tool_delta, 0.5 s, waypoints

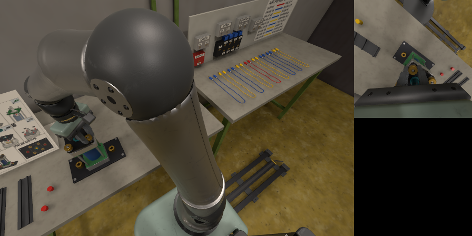R -319 471 292, 0 100 0, -27 0 -96, 23. Base. Camera 679, 0 78 63, 100 0 0

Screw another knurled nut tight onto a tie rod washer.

R499500500500500500515 B500500500
